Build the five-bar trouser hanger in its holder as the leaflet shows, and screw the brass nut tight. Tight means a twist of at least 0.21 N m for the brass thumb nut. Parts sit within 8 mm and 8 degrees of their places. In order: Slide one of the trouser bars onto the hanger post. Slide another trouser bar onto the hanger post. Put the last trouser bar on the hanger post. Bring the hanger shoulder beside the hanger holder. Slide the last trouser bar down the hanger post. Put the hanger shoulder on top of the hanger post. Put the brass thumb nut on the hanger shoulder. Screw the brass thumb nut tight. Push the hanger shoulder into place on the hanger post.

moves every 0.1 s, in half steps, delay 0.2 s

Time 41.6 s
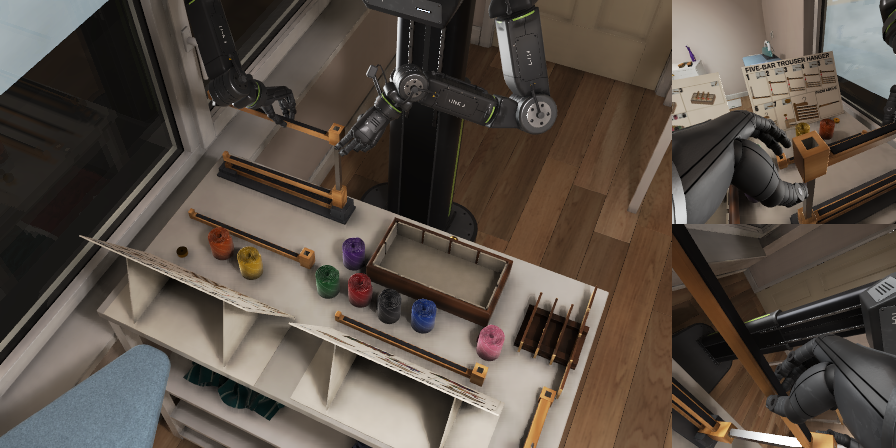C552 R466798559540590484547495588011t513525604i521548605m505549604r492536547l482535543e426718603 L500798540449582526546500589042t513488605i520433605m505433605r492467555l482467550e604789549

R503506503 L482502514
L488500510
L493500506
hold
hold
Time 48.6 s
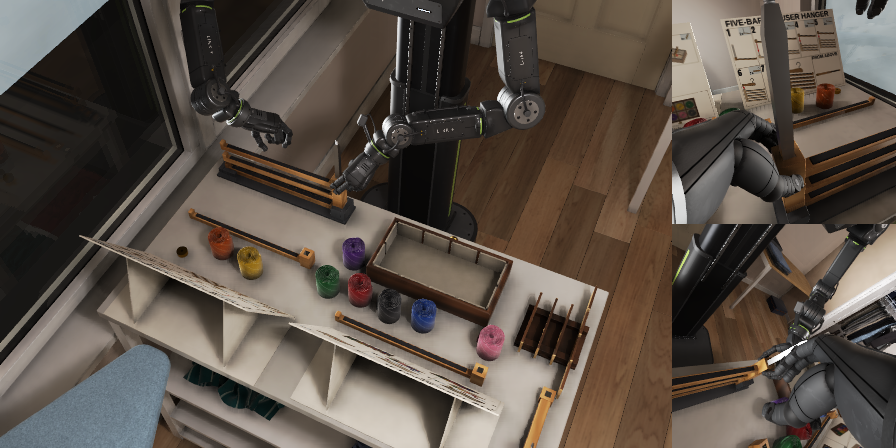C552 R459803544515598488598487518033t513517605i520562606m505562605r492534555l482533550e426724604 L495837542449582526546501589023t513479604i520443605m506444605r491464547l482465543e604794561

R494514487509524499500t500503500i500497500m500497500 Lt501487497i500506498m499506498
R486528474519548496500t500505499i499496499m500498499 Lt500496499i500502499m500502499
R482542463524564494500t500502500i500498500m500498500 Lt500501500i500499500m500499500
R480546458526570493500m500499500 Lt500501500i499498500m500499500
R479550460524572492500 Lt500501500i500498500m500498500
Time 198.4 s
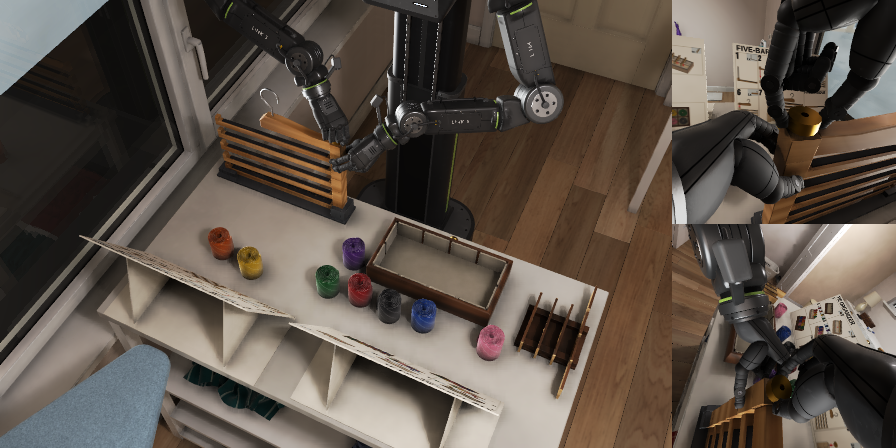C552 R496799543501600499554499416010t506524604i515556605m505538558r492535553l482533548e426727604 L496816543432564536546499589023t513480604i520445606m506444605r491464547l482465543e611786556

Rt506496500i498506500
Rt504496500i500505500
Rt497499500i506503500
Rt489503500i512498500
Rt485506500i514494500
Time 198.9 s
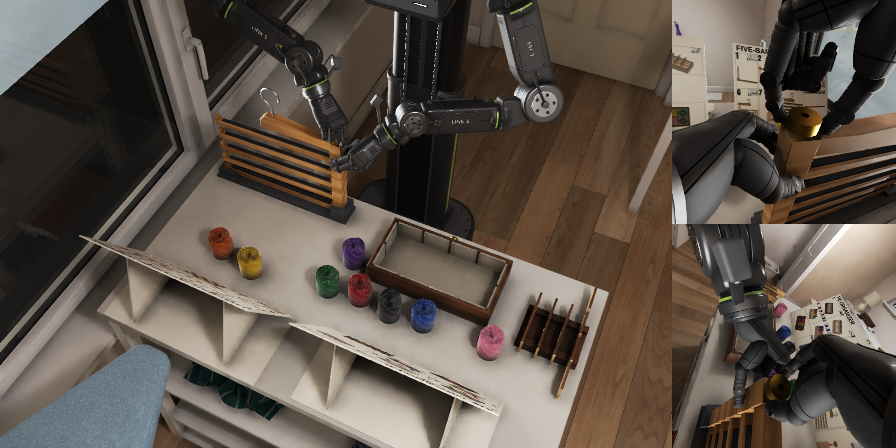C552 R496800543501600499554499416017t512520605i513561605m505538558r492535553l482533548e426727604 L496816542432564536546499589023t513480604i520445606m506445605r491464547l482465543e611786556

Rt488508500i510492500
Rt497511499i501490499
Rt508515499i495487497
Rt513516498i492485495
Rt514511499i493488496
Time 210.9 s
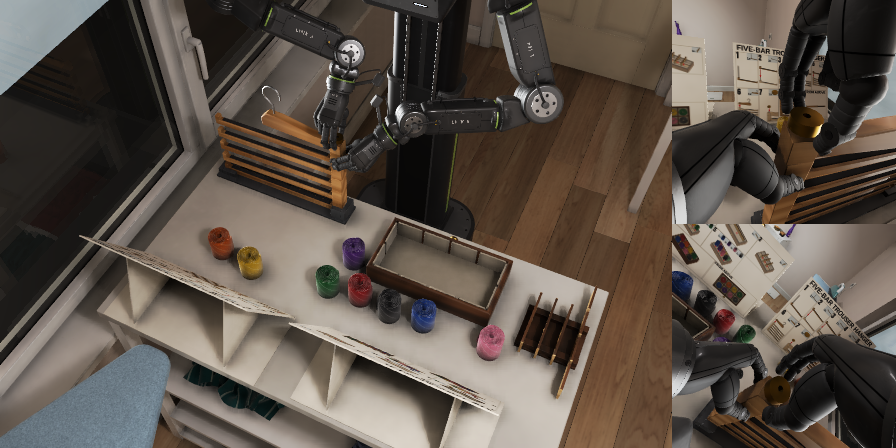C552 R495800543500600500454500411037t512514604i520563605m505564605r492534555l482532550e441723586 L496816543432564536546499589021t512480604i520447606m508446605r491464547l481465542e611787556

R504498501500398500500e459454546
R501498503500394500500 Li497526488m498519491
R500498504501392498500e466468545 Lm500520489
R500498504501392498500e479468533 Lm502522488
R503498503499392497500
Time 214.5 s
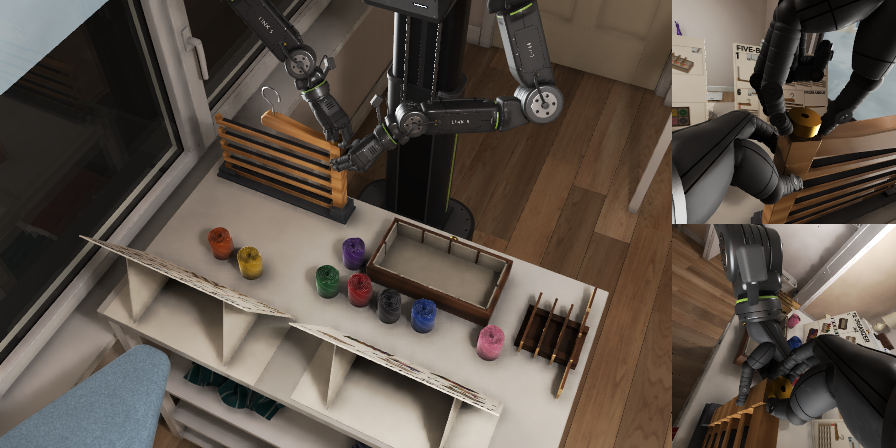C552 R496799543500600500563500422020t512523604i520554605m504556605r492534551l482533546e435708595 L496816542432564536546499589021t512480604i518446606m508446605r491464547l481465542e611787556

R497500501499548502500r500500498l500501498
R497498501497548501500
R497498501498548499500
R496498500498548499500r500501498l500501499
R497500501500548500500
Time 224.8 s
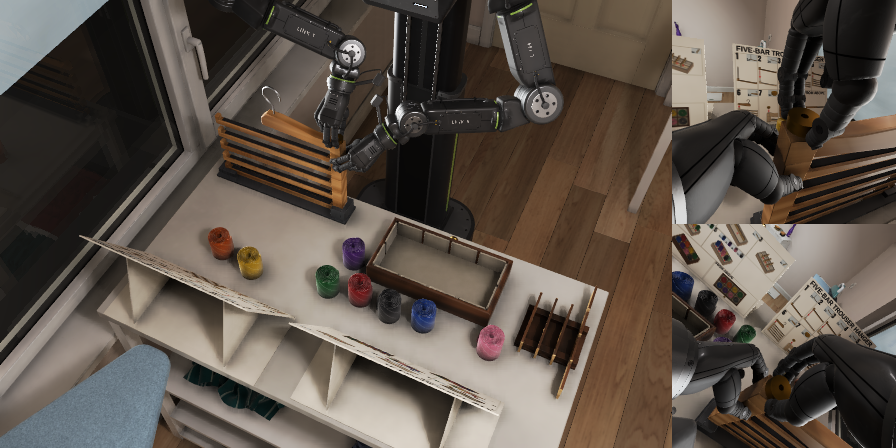C552 R495800543500600500453500412025t512520604i521557606m506559606r492536547l482535543e442721585 L496816543432564536546500589021t511480604i518446606m505446605r491464547l481465542e611787556

R502498501500486500500t500496500m499503499l501498505e499480502
R504498500500454500500t500499500i500502500r500499505l500499503
R504498500500422500500l501498503e471458532
R503498503500402500500r500500503l501499502
R502498505498394499500i500499500l501499502e454474553
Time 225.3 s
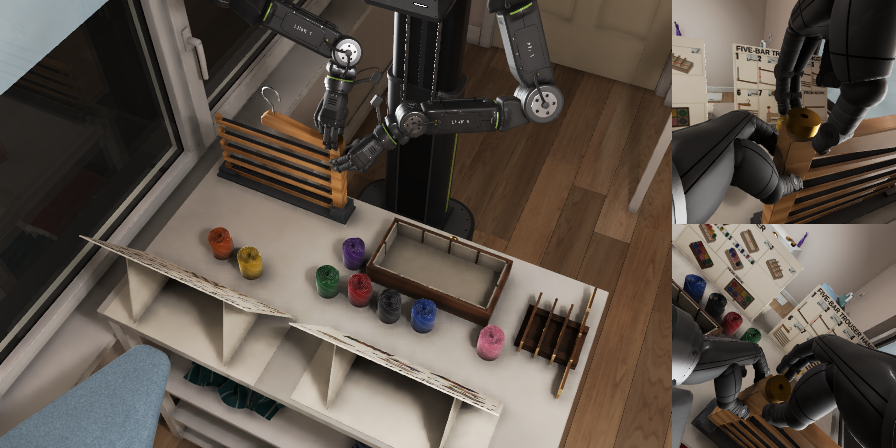C552 R496800543500600501473501404036t512515604i520564606m505563605r492534552l482533547e440718587 L496816542432564536546500589021t511480604i518446606m505446605r491464547l481465542e611786556

R502498505498392499500r500500502e454488555
R501498503500392500500l500500501e470478540
R501498503501392498500
R502496501499406497500r500500501l500500501
R503496499497438497500
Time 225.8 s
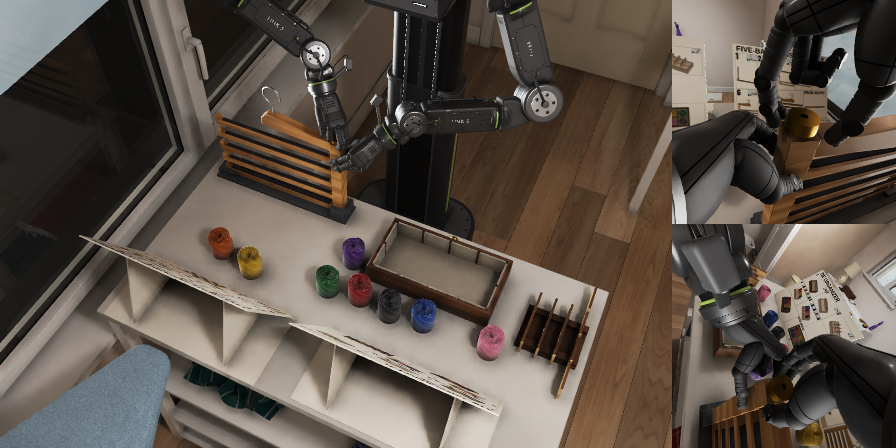C552 R496800544499600501548502413035t512515604i520563606m505563605r492534555l482532549e434711595 L496816543432564536546500589021t511480604i518446606m505446605r491464547l481465542e612786556

hold
hold
hold
hold
Rt500502500i500498500m500499501
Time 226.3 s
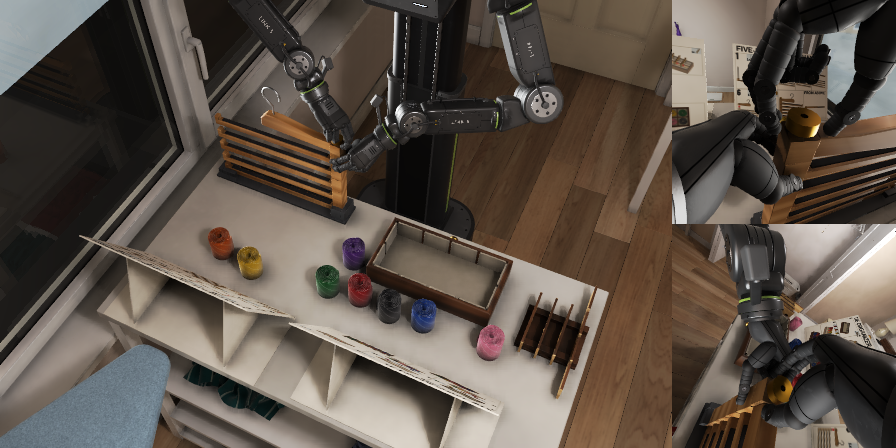C552 R496800543500600499570499429036t513515604i520563606m505563605r492534555l482532550e437704593 L496816542432564536546500589021t511480604i518446606m505446605r491464547l481465542e611786556

Rt500505500i500494500m500496501
Rt500505500m500495500
Rt500505500i500494500m500494500
Rt500504500i500494500m500494500
Rt500504500i500494500m500497500
Rt500502499i500498499
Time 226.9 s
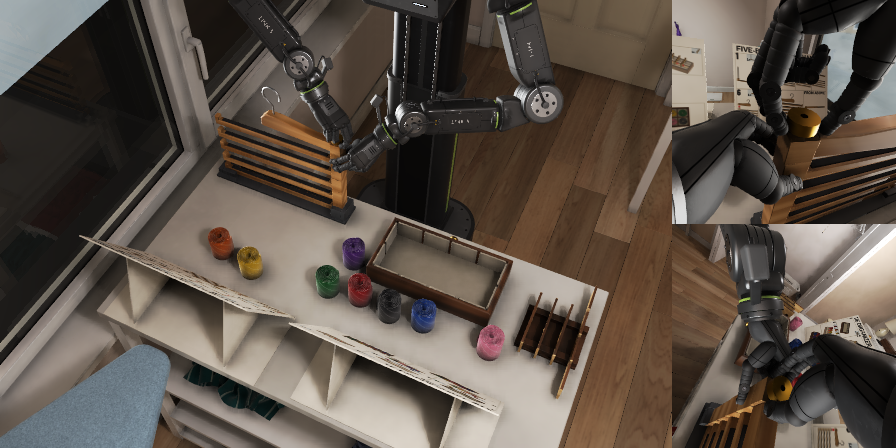C552 R496800543500600499570500429025t513520605i520557606m505558606r492534555l482532550e437704593 L496816542432564536546500589021t511480604i518446606m505446605r491464547l481465542e611786556

Rt501512497i499494498m500494497r500500499l500501499
Rt502521493i498490496m500489495r500500497l501500498
Rt502525491i498488496m499487494
Rl501500498
R501498503502512501500i499488496m499486494r500500498l500500498
R500498500502526501500t502521493i499489497r500500498l500500498
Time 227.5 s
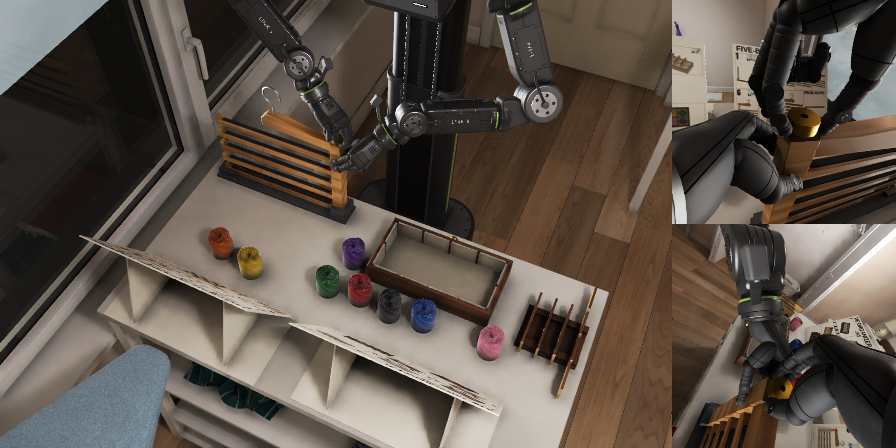C552 R496800543500600499570499429021t513523604i520554605m505558606r492534553l483532548e437704593 L496816542432564536546500589021t511480604i518446606m505445605r491464547l481465542e611786556

R500498500500538500500t501517495i499491497m500488495r500500498l500500498
R498498499500544500500r500500498l500500498e468552522
R497498501500546500500t503520494m499487495r500500498
R496498500500546500500t505522493i498491497m498485494r500500498l500501498
R496498500499536502500t506523492i498490497m497483493 Lt506458478m499522488
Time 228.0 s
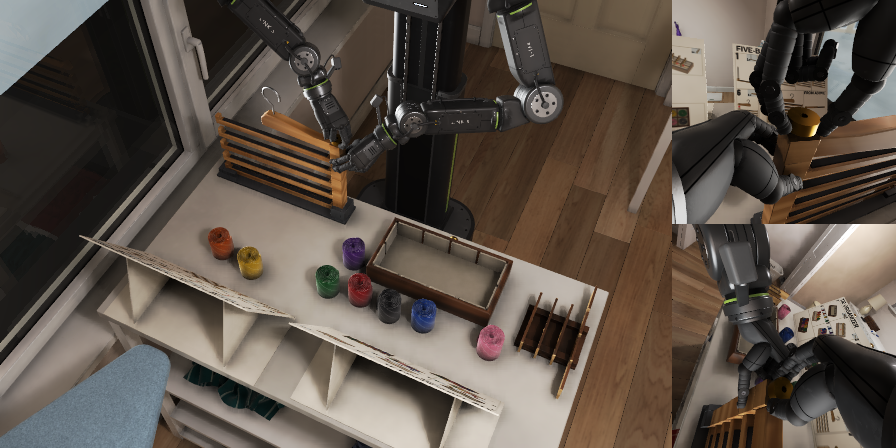C552 R496800543500600500551500414020t510523604i520553605m507559606r492534550l482533545e432713596 L495816542432564536546500589021t511479604i518446606m505445606r491464547l481465542e611786556

R494498500499522502500t506522492r499501498
Rl500501499
Rt508521493
hold
hold
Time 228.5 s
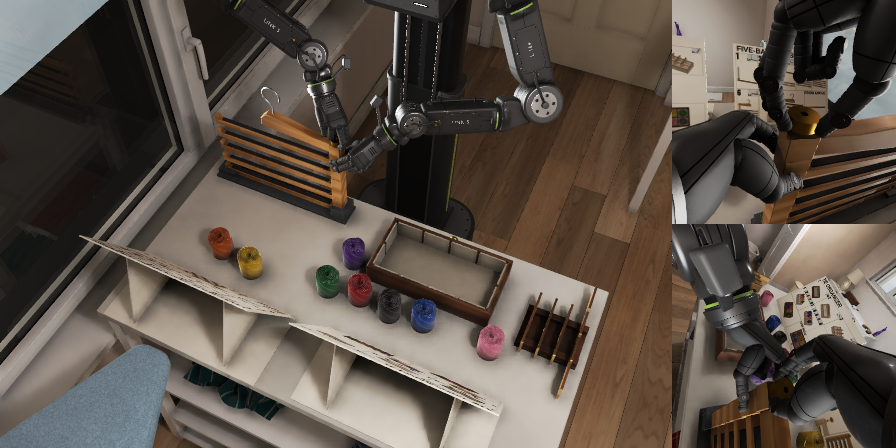C552 R496799543501600500538500407019t510525604i520552605m508560606r491535547l482534543e431717597 L496816542432564536546500589021t512479604i519445606m507445606r491464547l481465542e611786556

R499498504500500500500
hold
Rt509521492i499491497m497480491r500501500l500501500
R497498501
hold
R501498503500500500500
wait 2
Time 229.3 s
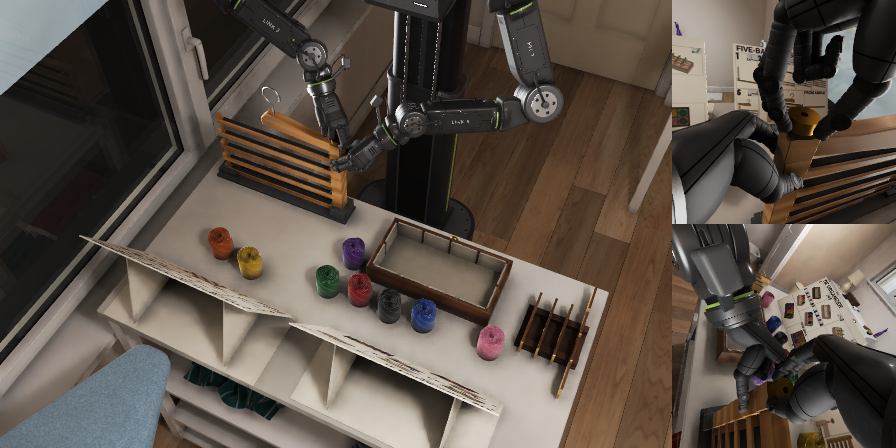C552 R497799543501600500539500408019t513524604i520552605m508560606r491536547l482535543e431717597 L496816542432564536546500589021t512479604i519445606m507445606r491464547l481465542e611786556

hold
R501498503500500500500
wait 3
R496500500499506502500t505515495i499495498m497485494
R492500499500508504500t501504499i500498500m499496499 Lt506458478m497523487
R492500499500508504500t500499500i500501500m500501500
Rt500499500i500501500m500501500
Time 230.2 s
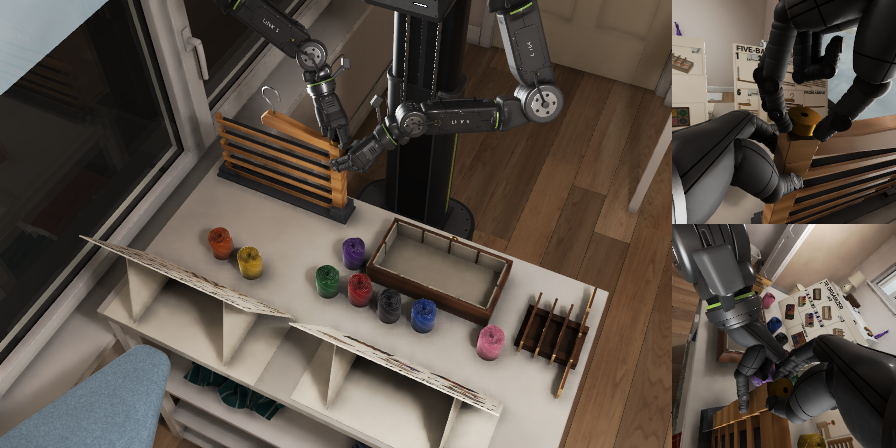C552 R497799543501600500539499408019t513524604i520552605m508560606r491536547l482535543e431717598 L496816542432564536546500589021t512479604i519445606m507445606r491464547l481465542e611786556

Rt500498500i499501500m500501500
Rt499498500i499501500m500502500
Rt499494500i499507499m500506499r500500501l500500501
Rt499494500i499509499m498506499l500498502
R501500503500484500500i499509499m498502499r500498505l501498505
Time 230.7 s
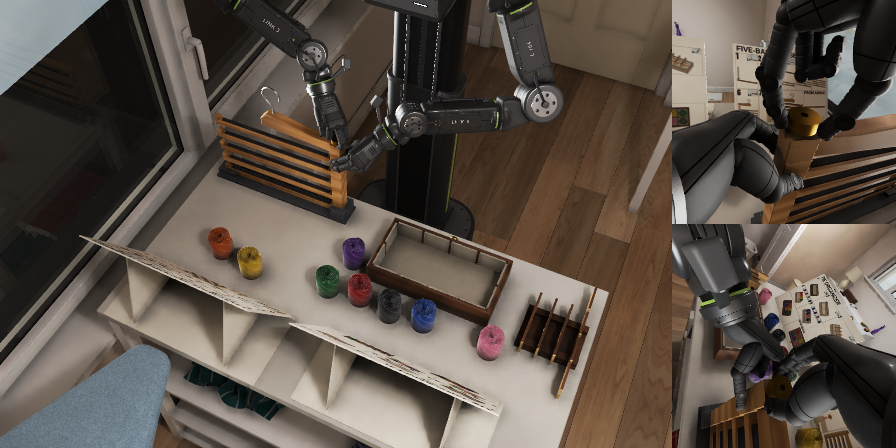C552 R496800543500600500536500407028t513520604i520557606m508564606r491536547l481535543e431717597 L496816542432564536546500589021t512479604i519445606m506445605r491464547l481465542e611786556

R505500504500442500500i500503500m498497500r500499503l500499503e521440484
R507498505500418500500l500500502
R504496501498434499500r500499503l500500501
hold
Rl501500501
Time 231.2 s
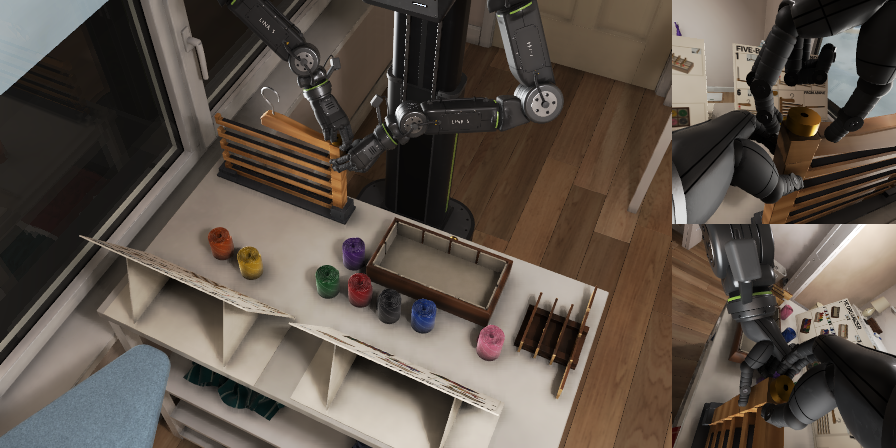C552 R496800544500600500566500425036t515515604i520564605m506564606r491534552l481534547e435707594 L496816542432564536546500589021t512479604i519445606m506445605r491464547l481465542e611786556

R499496502500496500500t495501500r500500502l501500501
Rl500500501
Rt493501500l500500501
Rt498500500l500500501
Rt501502500m500498500l501499501
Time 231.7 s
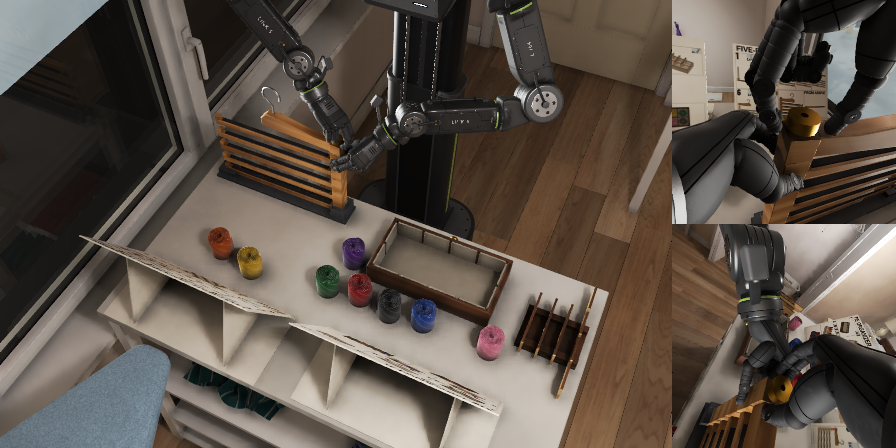C552 R496799543500600500570500429036t511515604i520564605m506563606r492533555l482533549e437704593 L496816542432564536546500589021t512479604i519446606m506445605r491464547l481465542e611786556

Rt502505500i500496501m500494500
hold
Rt501505500i500495500m500494500
Rt500504500i500494500m500494500
Rt500504500i500494500m500499500
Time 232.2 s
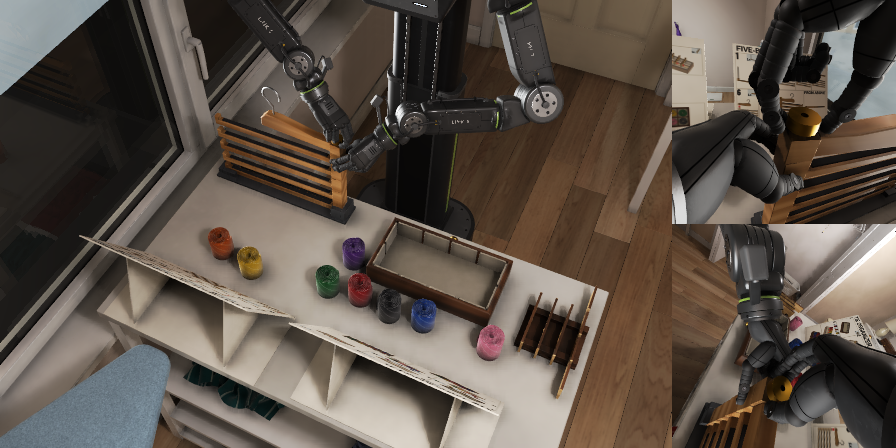C552 R496799543500600500570500429026t512520605i520559606m506558606r492533555l482532550e437704593 L496816542432564536546500589021t512479604i519446606m506445605r491464547l481465542e612786556

Rt500499500i500494500
Ri500493500
Rt501509498i499495499m499493498
Rt502519495i498491497m499489496r500500498l500501498
Rt503527491i498487495m499485494l500500498
R499500502500512500500r500500497l501500498
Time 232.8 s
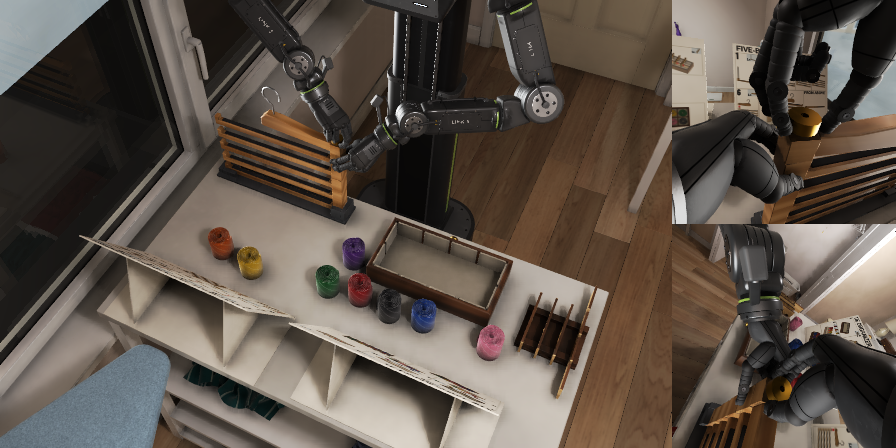C552 R496799543500600500570500429022t512521605i520554606m505557606r492533555l482533549e437704593 L496816542432564536546500589021t512479604i519446606m506445605r491464547l481465542e611786556

R499500502500526500500t502525491l501500498
R499500502500538500500i498489496r500500498
R497500501500544500500r500500498l500500498
R496500500500546500500
R496500500502546501500t505523492m498483493r500500498l500500498
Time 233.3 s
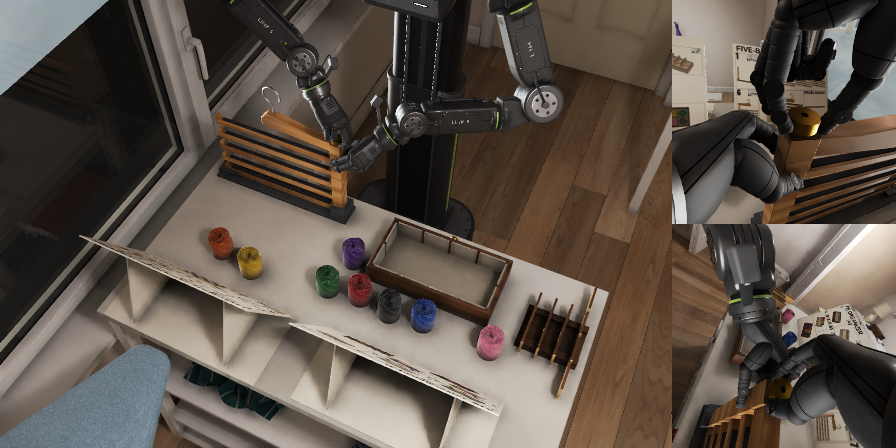C552 R496799543500600500556499417020t510523604i520553605m506558606r492533551l483533546e432712597 L496816542432564536546500589021t512479604i519445606m506445605r491464547l481465542e611786556

R494500500501536503500
R494502500
R496500500499510502500t506522492r500501498l500501499
hold
hold
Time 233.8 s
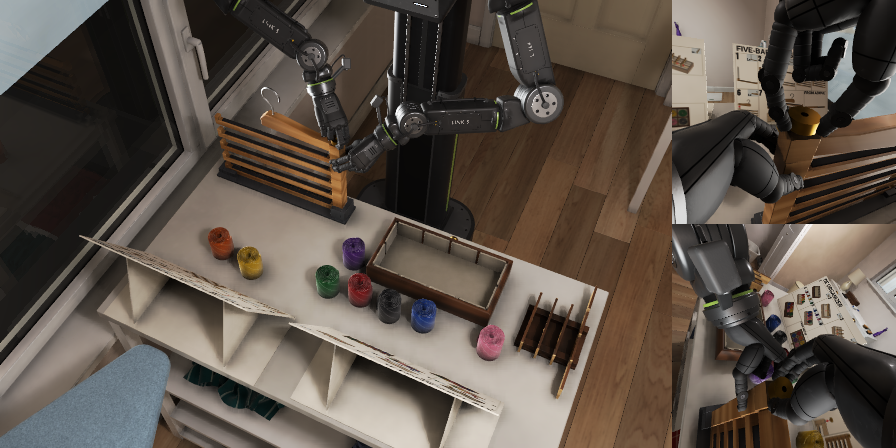C552 R496799543500600500538500407018t510524604i520552605m505557606r492533549l482533544e430719598 L496816542432564536546500589021t513479604i519445606m506445605r491464547l481465542e611786556

hold
R496500500500518500500t507522492r500501499l500501499
R494500500500530500500
R494500500500528500500
hold
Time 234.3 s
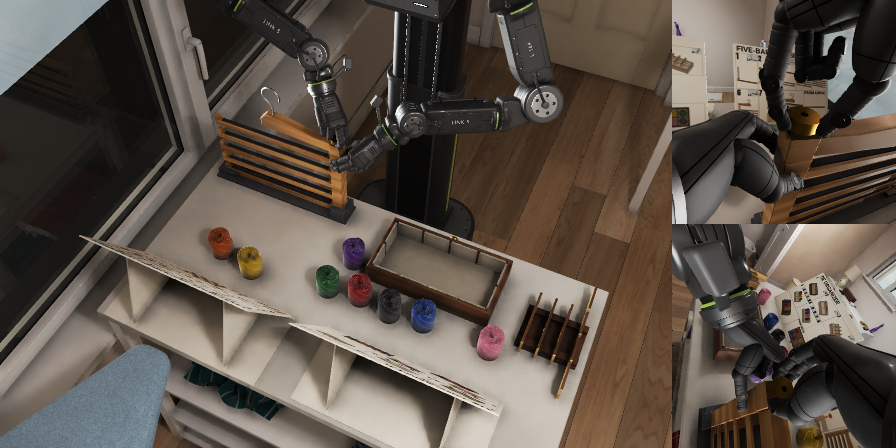C552 R496799543500600500531500405018t510524604i521552605m505557606r492535547l482535543e430720598 L496816542432564536546500589021t513479604i519445606m506445605r491464547l481465542e611786556

Rt507522492r499501500
hold
hold
R495500502499518502500e505504493
R495500502499532502500
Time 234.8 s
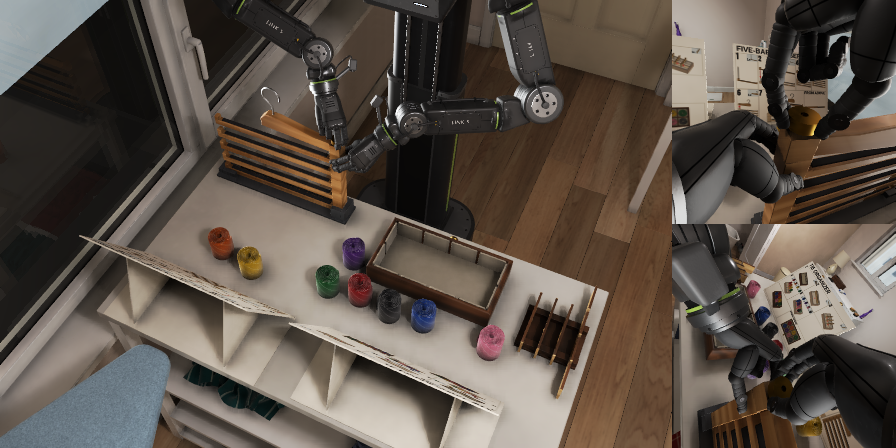C552 R496799543500600500524500403018t511524604i521553605m505556606r491536547l482535543e430722598 L496816542432564536546500589021t513479604i519445606m506445605r491464547l481465542e611786556

R495500502499530502500
hold
hold
hold
hold
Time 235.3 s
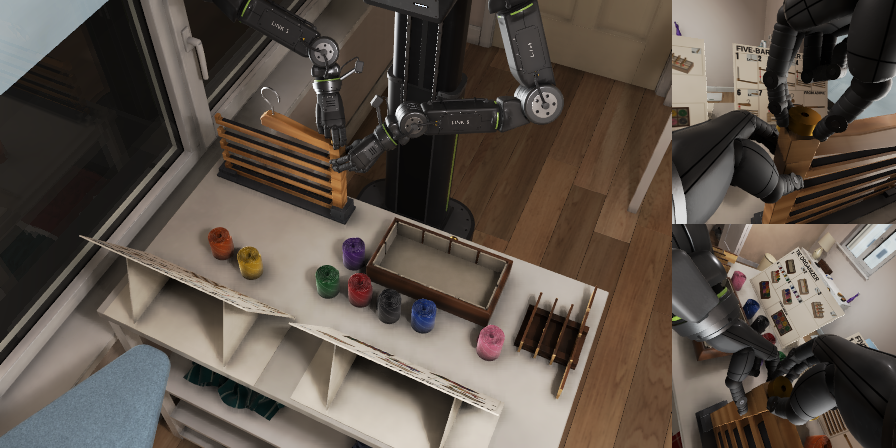C552 R496799543500600500510500401018t512524604i521553605m505556606r491536547l482535543e431724596 L496816542432564536546500589021t513479604i519445606m506445605r491464547l481465542e611787556

R495500502500518500500
R495500502500530500500
R495500502500528500500
hold
R495500502499508502500
